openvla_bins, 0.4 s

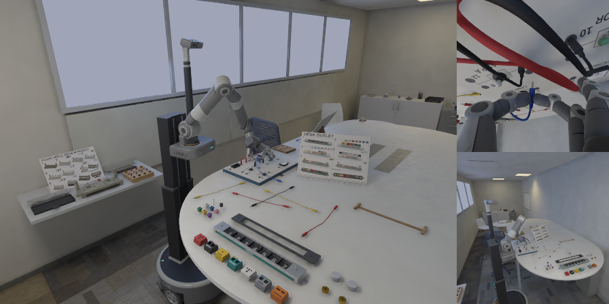R 214 55 1887, 35 91 -22, 92 -29 27, 4, tips 0 -16 159, 30 94 176, 0 11 161, -30 94 176. Base. Camera 798, -2 -94 -35

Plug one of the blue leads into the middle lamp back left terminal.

125 134 134 128 128 128 0 128 124 131 128 128 128 128 135 132 128 128 128 128 128 128
